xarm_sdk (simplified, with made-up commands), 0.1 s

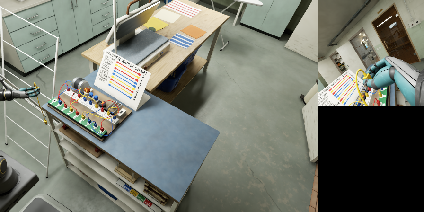R 463 116 1222, 97 -15 -19, -13 -98 11, 12, tips 13 28 105, 18 53 105, 3 52 105. Base. Camera -66 -821 2156, 63 25 -73, 48 -87 12
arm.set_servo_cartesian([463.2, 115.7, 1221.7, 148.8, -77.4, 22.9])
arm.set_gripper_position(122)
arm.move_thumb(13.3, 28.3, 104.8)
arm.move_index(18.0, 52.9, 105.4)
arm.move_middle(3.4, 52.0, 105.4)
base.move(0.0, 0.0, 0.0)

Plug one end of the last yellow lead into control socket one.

arm.set_servo_cartesian([462.5, 116.6, 1219.2, 153.7, -77.4, 17.4])
arm.set_gripper_position(0)
arm.move_thumb(14.9, 47.1, 97.9)
arm.move_index(16.9, 42.4, 101.7)
arm.move_middle(3.7, 44.1, 101.9)
base.move(-0.1, 0.2, 0.0)
